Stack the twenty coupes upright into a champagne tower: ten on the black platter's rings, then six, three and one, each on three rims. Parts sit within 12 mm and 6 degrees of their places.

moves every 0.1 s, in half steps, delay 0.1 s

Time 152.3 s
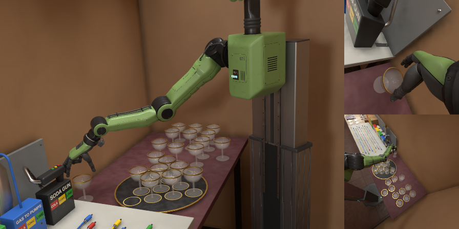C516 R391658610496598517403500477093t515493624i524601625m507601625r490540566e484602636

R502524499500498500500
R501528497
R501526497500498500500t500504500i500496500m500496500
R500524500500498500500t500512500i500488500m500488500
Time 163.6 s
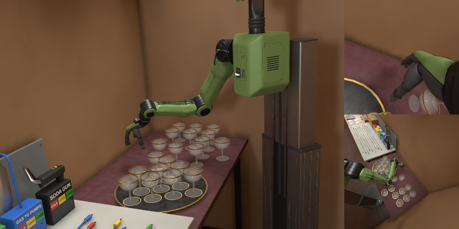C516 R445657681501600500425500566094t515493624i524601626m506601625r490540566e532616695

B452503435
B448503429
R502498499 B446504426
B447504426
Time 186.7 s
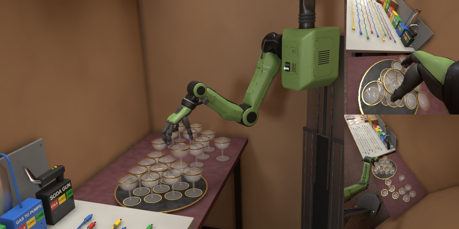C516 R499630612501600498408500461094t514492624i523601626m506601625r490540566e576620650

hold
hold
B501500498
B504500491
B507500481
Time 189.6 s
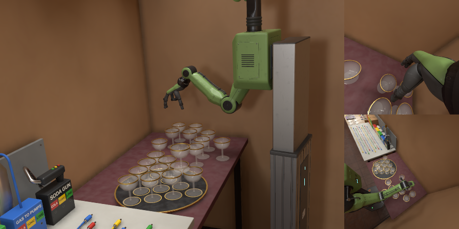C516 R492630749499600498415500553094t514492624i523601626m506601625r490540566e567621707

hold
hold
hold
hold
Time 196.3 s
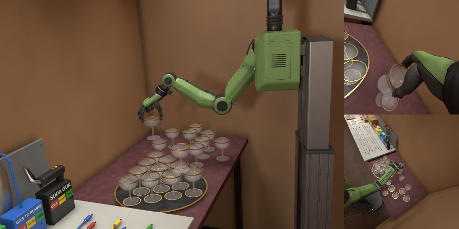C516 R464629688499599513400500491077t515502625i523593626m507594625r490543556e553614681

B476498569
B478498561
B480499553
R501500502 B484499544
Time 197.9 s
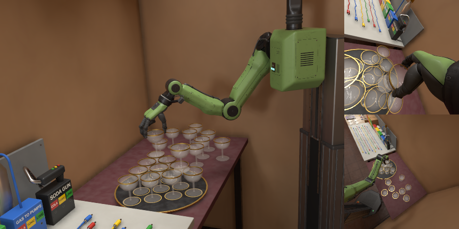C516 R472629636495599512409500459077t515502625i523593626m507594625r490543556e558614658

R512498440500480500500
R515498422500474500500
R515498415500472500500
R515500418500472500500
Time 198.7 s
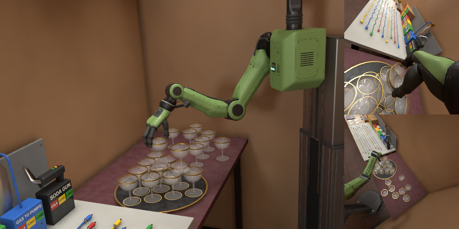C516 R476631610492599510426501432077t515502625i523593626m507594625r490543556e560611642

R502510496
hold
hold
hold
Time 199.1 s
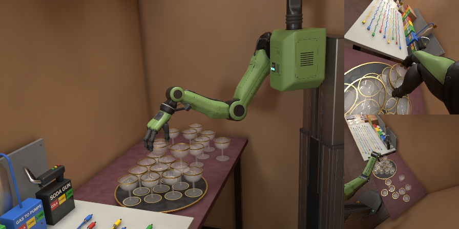C516 R477633608491599509427500432077t515502625i523593626m507594625r490543556e561611641

hold
R501506502503498501500
R501514502503496501500
R501520502
R500518500
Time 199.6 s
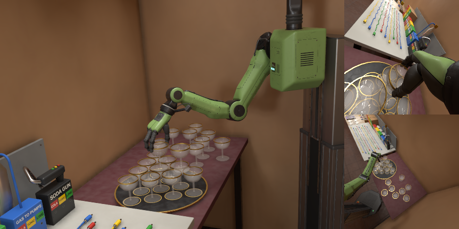C516 R477634608491599510428500431077t515502625i523593626m507594625r490543556e562611641

R500516500
R500512500
R500508500
R500504500t500512501i500495501m500493500
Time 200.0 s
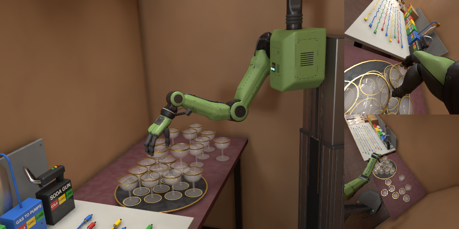C516 R477638608491599511428501431077t515502625i523593626m507594625r490543556e563612642

R500502500t500504500i500498500m500497500
R500502500500500500500t500499500i500501500m500501500
Rt500498500i500502500m500502500
Rt500497500i500504500m500504500
hold
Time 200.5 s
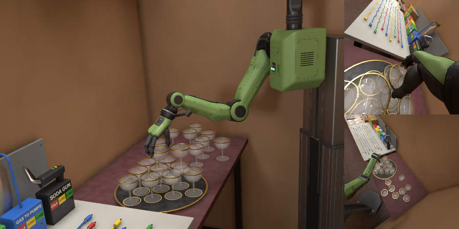C516 R477639608490599511428500431083t515498625i524596626m507596625r490543556e563612642

Ri500501500
Rt500499500m500502500r500498504
R501492502t500498500i500501500m500501500r500499505
R501484502r500499505
R500468500r500499505
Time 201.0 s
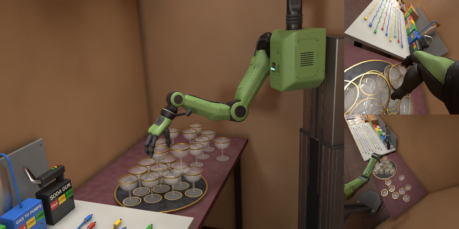C516 R477638609491599511428501431088t515496625i524598626m507599625r490542560e563612642

R500454500t500497500i500503500m500502500r500499505
R501436509r500499504
R504428521500504500500
R507438538500510500500
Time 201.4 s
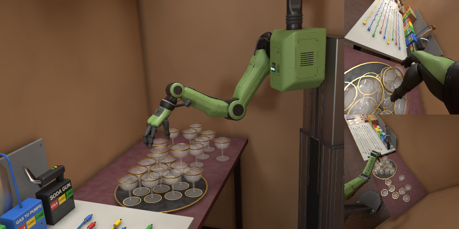C516 R477627610490599510428500431094t515492624i524601626m507601625r490541565e560610641

R512460556499518498500
R518488574496526498500
R522512583496532498500
R525530588496534498500
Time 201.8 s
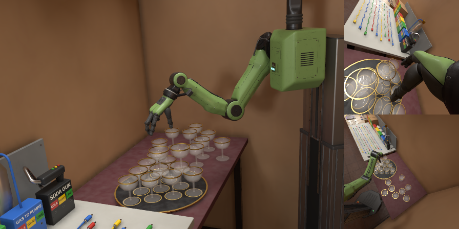C516 R480620623493599510418500443094t515492624i524601626m507601625r490541566e560612646

R528540586496536498500
R531546584496536498500
R534548580496534498500
R535548579496534498500
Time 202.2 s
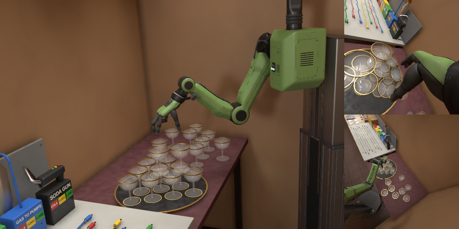C516 R487629641497600508406499467094t515492624i524601626m507601625r490541566e568621659

R540550579496536498500
R544550578496536498500
R549550578497534499500
R551550577496534500500
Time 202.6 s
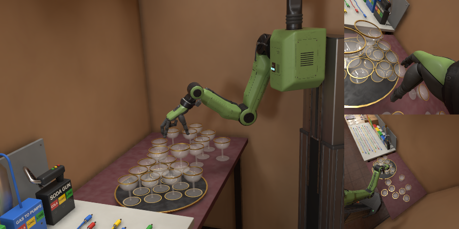C516 R496640657500600505400500492094t515492624i524601626m507601625r490541566e580627674

R554550575496534500500
R557550573496532500500
R560550569496530500500
R553544559497524499500
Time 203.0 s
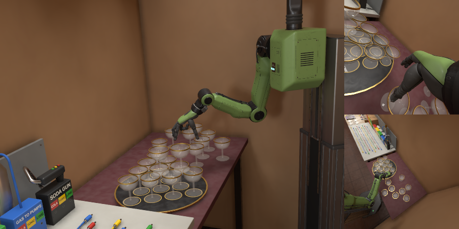C516 R508651673500600501401500517094t515492624i524601626m507601625r490541566e595629691

R545534545497518499500
R531522530500510500500
R519514519500506500500
R508506509
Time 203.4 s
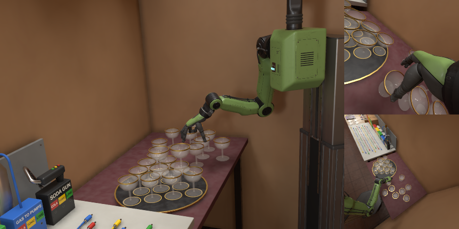C516 R517657682500600500404500528094t515492624i524601626m507601625r490541566e607626703

hold
hold
R499512498500496500500
R499524498500494500500
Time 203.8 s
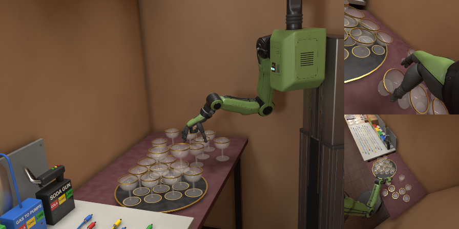C516 R517658683500600500404500529094t515492624i524601626m507601625r490541566e608625704

R500530500
R500528500500496500500t500503500i500499500m500496500
R502524499500496500500t500511500i500491500m500488500
R502518499500496500500t500511500m500488500
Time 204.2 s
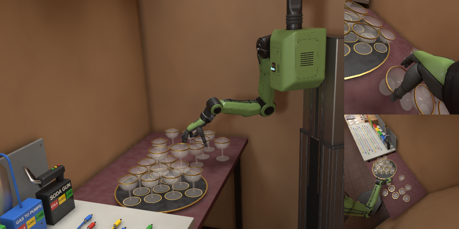C516 R517664683500600500403500525090t515494625i524600626m507599625r490541566e610626703

R500514500t500510500i500491499m500495500
R500510500t500502501i500503500
Rt500509502i500501501m500496500r500500498
Rt500516501i499497501m500492499r500500497
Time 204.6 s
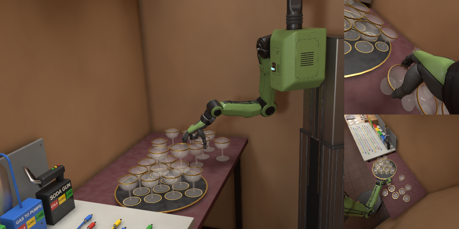C516 R517667682500600500403500524080t515499625i524595626m507593625r490541566e611626702

Rt500518501i499493501m500491500
Rt500516500r500500497
Rm500490499r500500497
R500494500
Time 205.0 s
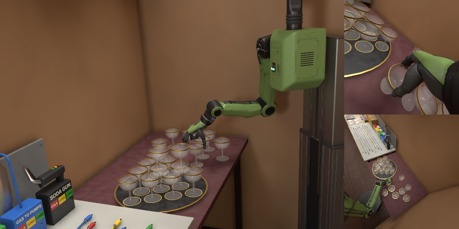C516 R517667682500600500403500524077t515502625i524595626m507593625r490541562e611626702

R500484500500502500500r500500497
R499464498500506500500
R498442497500508500500
R494422490500508500500r500501498
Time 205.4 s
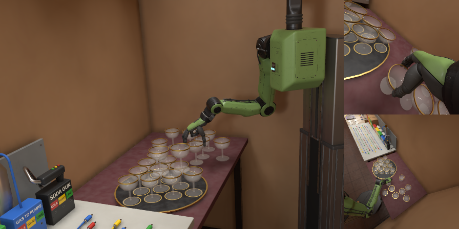C516 R517662682500600500404500527077t515502625i524594626m507593625r490541559e610626703

R486406478
R475406459500496500500
R464416442500484500500r500501499
R454432427500474500500
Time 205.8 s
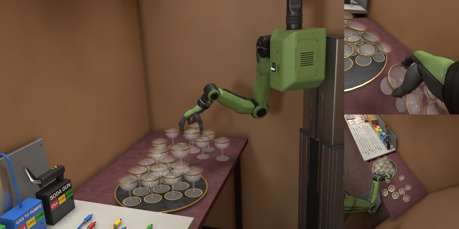C516 R513643676500600500404500527077t515502625i524594626m507593625r490542557e600627699

R449448419502466499500
R448464413501462497500
R446476411500462500500
R445482409498464501500
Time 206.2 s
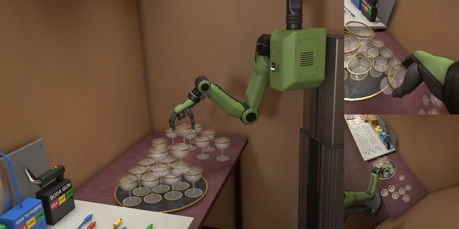C516 R502632659501600500400501502077t515502625i524594626m507593625r490542556e584628680

R444484407498464501500
R443486408498466501500
R446488414500470500500
R458498429500476500500
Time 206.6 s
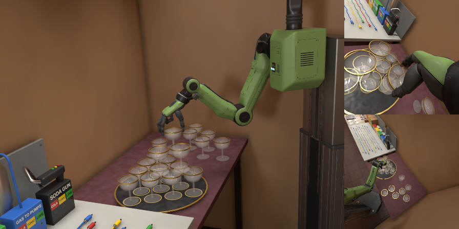C516 R490629639501600500403501476077t515502625i524594626m507593625r490542556e572623663

R470508448498484501500t499515501i500494501m500490500r500501499
R485518472499492503500
R496520490
R502514499
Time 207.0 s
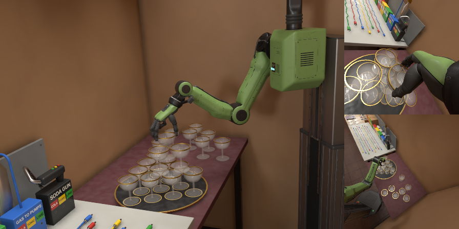C516 R484632630500600500406500465077t515502625i524594626m507593625r490543556e567619655

hold
hold
R502508499500498500500
R501514497
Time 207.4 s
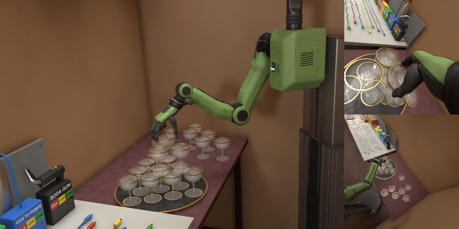C516 R484633630500600500406500466077t515501625i524594626m507593625r490543555e568620655

R502518499
R500518500
R500516500
R500512500
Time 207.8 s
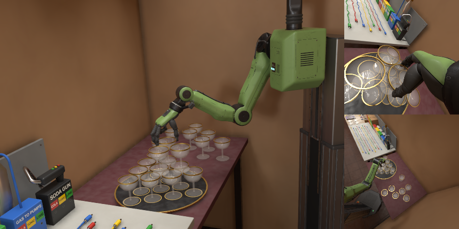C516 R484637630500600500406500465077t515501625i524594626m507593625r490543555e570621655

R500508500
R500506500t500512500i500496500m500492499
R500502500500500500500t500504500i500499500m500497500
R501502502t500499500i500501500m500501500
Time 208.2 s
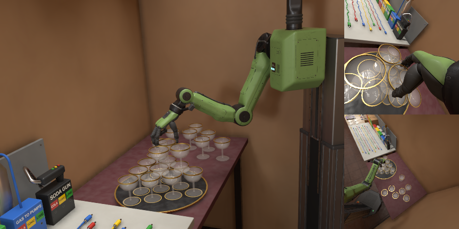C516 R484639629500600500406500465078t515501625i524594626m507593625r490543555e570621655

Rt500498500i500502500m500502500
Rt500498500i500502500m500502500
hold
Rm500501500
Rt500499500m500504500r500499502
R500494500t500498500r500498506
R500484500t500497500i499501500r500497506
R500468500i499502499r500498507
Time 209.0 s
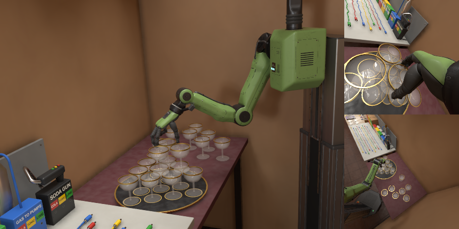C516 R484639630500600501406500465085t515497625i524597626m507598625r490542558e570621655

R500454504t500496500i500504499m500502500r500499505
R501442516500504500500
R501444535500510500500i500502500r500500502
R501460558503518501500
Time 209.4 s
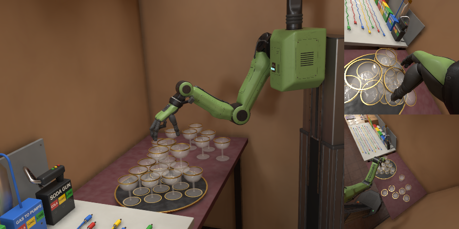C516 R485630631500600501406500466093t514493624i524600625m507600625r490540565e567619655

R502482579506522501500
R502506593507526500500
R502522598509528499500
R502530600510528501500
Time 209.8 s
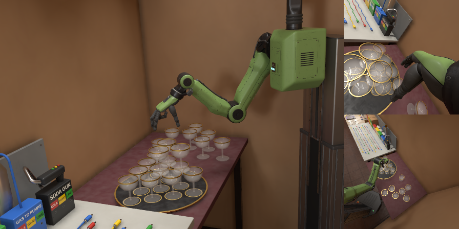C516 R485625647499600504402500482094t514492624i524601625m507601625r490540566e565620666

R503532602510528501500
R503530602510528501500
R501530603510526501500
R500532602509526499500
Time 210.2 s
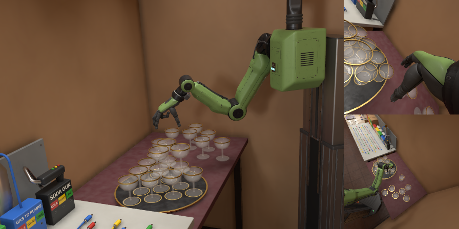C516 R485632669501599511400500503094t514492624i524601625m507601625r490540566e569621682

R502532600509528499500
R502532600509526499500
R501532603511526498500
R501530603510526496500
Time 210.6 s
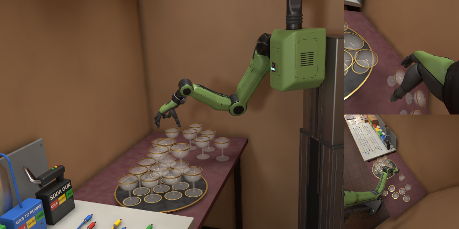C516 R486639691504598517403500523094t514492624i524601625m507601625r490540566e573619697

R503532602510526496500
R503532602508524497500
R501530603510522496500
R501530603510520496500
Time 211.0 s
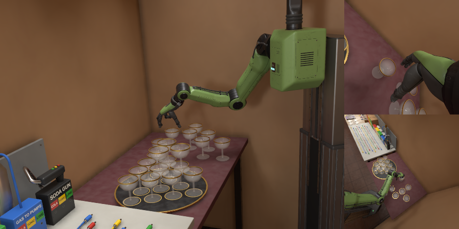C516 R486646713510597522409500541094t514492624i524601625m507601625r490540566e574615708

R502530600508520497500
R502530600508518497500
R501528599507514496500
R502526586507512496500
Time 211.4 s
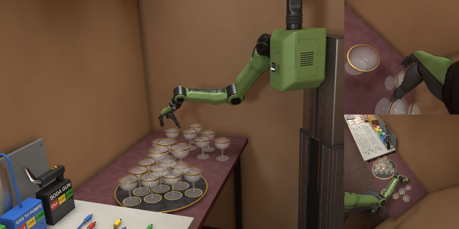C516 R486653735517595526416500554094t514492624i524601625m507601625r490540566e573610715

R504520571503510498500
R502512548503508501500
R502506529
R501502513500502500500
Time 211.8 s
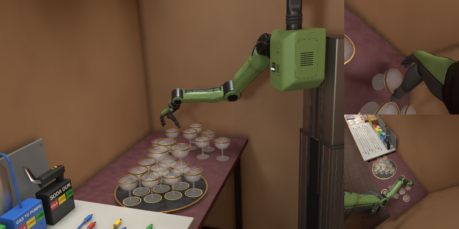C516 R486658750521594527420500561094t514492624i524601625m507601625r490540566e570607718

hold
R502498499500500500500
R502500499
R502502499
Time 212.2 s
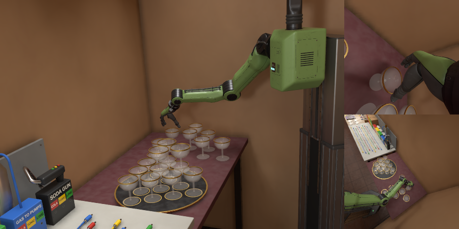C516 R487658752521594527421500561094t514492624i524601625m507601625r490540566e570606718

R501512497500496500500
R501524497500492500500
R501530497500490500500
R502528499500492500500t501504500i500496500m499496500
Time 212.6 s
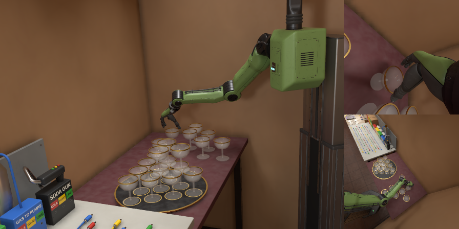C516 R487661752520594528419500559094t514492624i524601625m507601625r490540566e570607717

R502524499500494500500t501512500i500488500m499488500
R500520500500494500500m500488500
R500514500t500507500i500495500m501500500
R502512499500498500500t500505501i500502500m501499500r500500499
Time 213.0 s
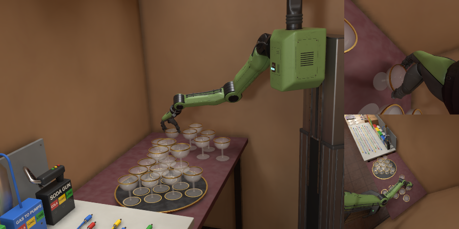C516 R487666752519594529416500555080t515498624i524592625m506594625r490540566e571608717

R502508499500498500500t501512502i500499501m500495500r500500497
Rt501516502i499495501m500491500
Ri499493501r500500497
Rt501515500i499491500m500488499r500500497
